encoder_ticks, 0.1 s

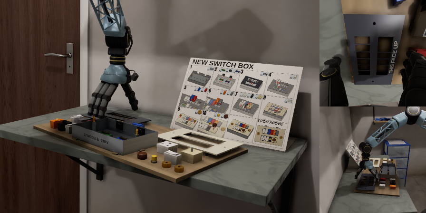R joints 37 65 47 80 -51 58 -146, 835 -142 57, -1 0 -100, -98 22 1, 152, tips 0 -101 171, 30 99 173, 0 99 173, -30 98 174. Torso joints 528. Camera -355 -970 374, 86 46 -20, 48 -88 4
2472,2782,2583,2958,1468,2712,382,152,0,-101,171,30,99,173,0,99,173,-30,98,174,528

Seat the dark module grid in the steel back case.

2474,2778,2585,2963,1469,2713,379,152,0,-101,171,30,99,173,0,99,173,-30,98,174,528
